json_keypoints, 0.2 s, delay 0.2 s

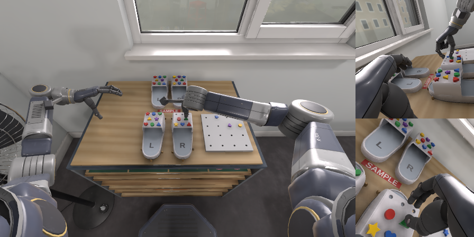R 548 -39 104, 1 0 -100, 100 0 1, 18, tips 15 30 124, 24 63 125, 6 63 125, -10 40 66, -21 39 59. L 543 298 156, -8 -65 -76, -52 68 -53, 96, tips 15 23 117, 21 -116 118, 4 -117 119, -12 -117 115, -28 -114 95. Base. Head 0 52. Camera 110 1 622, 61 0 -79, 0 -100 0
{"right": {"points": [545.9, -38.9, 223.5, 528.4, -38.8, 103.3, 566.8, -38.7, 103.8], "thumb": [14.9, 29.9, 124.1], "index": [23.8, 63.2, 125.5], "middle": [6.2, 63.4, 125.4], "ring": [-10.2, 40.3, 66.1], "little": [-21.2, 39.2, 59.5]}, "left": {"points": [552.7, 375.7, 247.0, 513.3, 337.0, 125.7, 573.3, 258.7, 186.6], "thumb": [15.2, 23.1, 117.3], "index": [21.4, -115.9, 118.0], "middle": [4.0, -116.9, 119.5], "ring": [-12.2, -117.0, 115.4], "little": [-27.7, -114.1, 95.0]}, "base": [0.0, 0.0, 0.000], "head": [-0.003, 0.906]}

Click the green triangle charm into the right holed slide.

{"right": {"points": [544.3, -38.9, 205.9, 526.6, -38.9, 85.6, 565.1, -38.8, 86.1], "thumb": [14.9, 29.9, 124.2], "index": [23.8, 63.1, 125.5], "middle": [6.2, 64.2, 125.2], "ring": [-10.3, 40.4, 65.6], "little": [-20.8, 39.2, 58.9]}, "left": {"points": [551.7, 375.7, 247.6, 512.4, 336.9, 126.3, 572.2, 258.8, 187.0], "thumb": [15.1, 23.0, 117.4], "index": [21.4, -116.6, 117.3], "middle": [4.1, -116.9, 119.4], "ring": [-12.2, -117.2, 115.3], "little": [-27.7, -113.9, 94.7]}}
